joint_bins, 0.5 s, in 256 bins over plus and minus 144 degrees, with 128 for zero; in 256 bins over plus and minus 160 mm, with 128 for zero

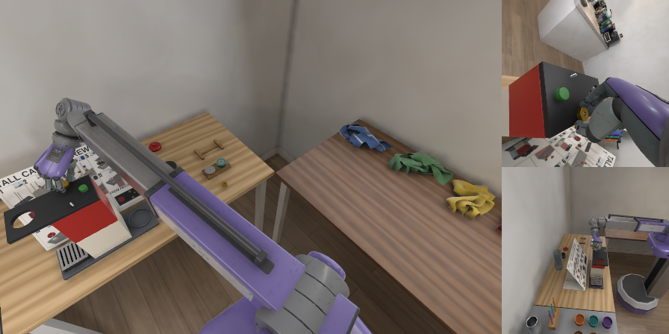R joints -18 96 268 45 -97 -119, 708 361 304, 20 30 -93, -72 69 7, 25, tips 14 27 122, 23 66 122, 6 67 123, -8 29 65, -17 31 56. Torso joints 717. Base. Camera 22 129 894, 55 -36 -75, -55 -84 0

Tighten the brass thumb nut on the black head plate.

128 128 141 128 124 124 65 128 128 128 128 128 128 128 128 128 128 128 128 128 128 128 128 128 128 128
